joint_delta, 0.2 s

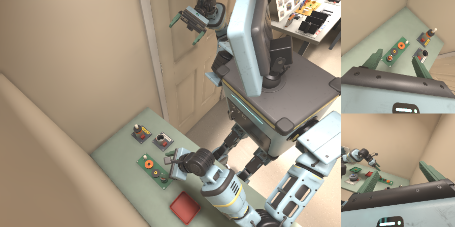R joints 132 137 -46 141 -33 54 -34, 192 -366 1364, 89 46 -7, 44 -79 44, 110. L joints 80 20 -55 112 -128 81 32, 506 -25 1059, 44 -53 -73, -70 -71 9, 81. Torso joints 465. Camera 579 267 1841, -23 -53 -82, -86 50 -8

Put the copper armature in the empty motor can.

R500500501500500500500500 L501483456449467513486500
